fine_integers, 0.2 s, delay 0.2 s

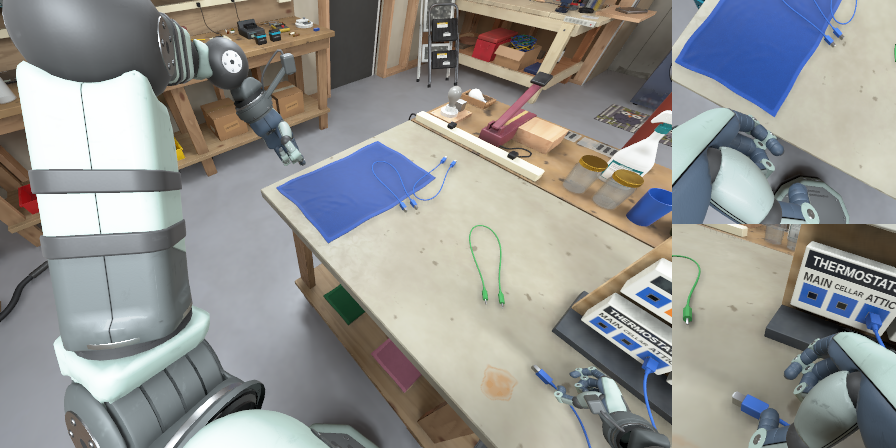R 472 -271 56, 24 51 -83, 91 -42 -1, 20, tips 13 17 91, 14 62 91, 5 37 62, -8 34 55. L 461 329 351, -20 -80 -57, -58 -38 72, 19, tips 14 -17 90, 14 -62 91, 5 -36 63, -8 -34 56. Base. Head 32 49. Camera 120 41 681, 56 35 -75, 53 -85 0
47210,-27089,5552,-23044,-14627,-7074,1999,1326,1666,9059,1377,6174,9130,523,3677,6206,-846,3390,5545,46053,32906,35142,20378,-7842,1443,1901,1360,-1745,9049,1365,-6173,9142,509,-3639,6252,-814,-3397,5565,0,0,0,5598,8495

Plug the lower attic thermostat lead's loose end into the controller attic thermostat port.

47315,-27201,2736,-22933,-14830,-7147,2007,1330,1657,9061,1364,6135,9138,598,3674,6161,-848,3389,5554,46075,32902,35134,20381,-7841,1437,1918,1360,-1725,9048,1351,-6177,9135,509,-3640,6263,-814,-3389,5563,-4,-11,2,5570,8495
